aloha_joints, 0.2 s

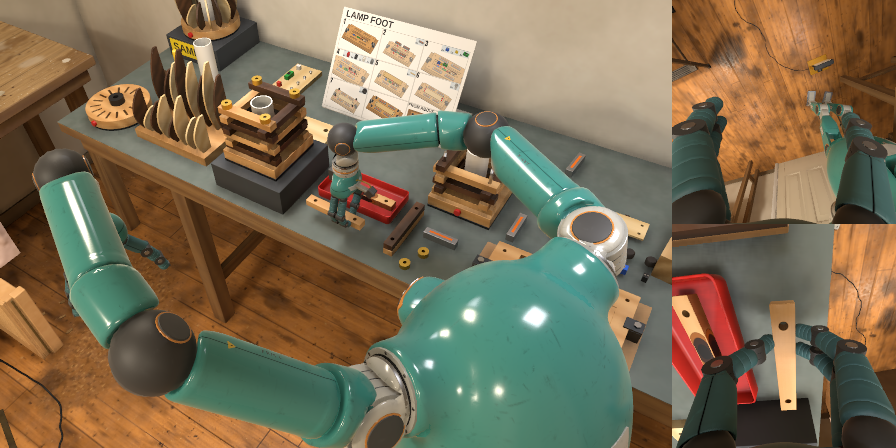R joints 97 35 -83 68 95 -81 -59, 562 -78 61, 0 0 -100, -37 93 0, 18, tips 0 -18 145, 12 18 146, -12 18 146. L joints -6 137 19 77 136 -95 93, 401 457 358, 0 -1 -100, 0 -100 1, 126, tips 0 75 145, 12 -74 147, -12 -74 147. Torso joints 472. Base. Camera -316 449 1112, 60 -34 -73, -53 -84 -5
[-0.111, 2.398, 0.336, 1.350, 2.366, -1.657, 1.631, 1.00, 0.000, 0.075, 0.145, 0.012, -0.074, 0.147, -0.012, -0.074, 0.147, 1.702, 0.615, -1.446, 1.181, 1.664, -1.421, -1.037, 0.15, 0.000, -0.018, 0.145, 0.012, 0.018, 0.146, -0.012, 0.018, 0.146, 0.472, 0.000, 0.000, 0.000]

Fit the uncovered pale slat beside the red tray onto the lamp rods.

[-0.112, 2.398, 0.336, 1.350, 2.366, -1.656, 1.631, 1.00, 0.000, 0.075, 0.145, 0.012, -0.074, 0.147, -0.012, -0.074, 0.147, 1.766, 0.642, -1.411, 1.187, 1.704, -1.500, -0.826, 0.03, 0.000, 0.000, 0.137, 0.012, 0.003, 0.141, -0.012, 0.004, 0.141, 0.472, 0.000, 0.000, 0.000]
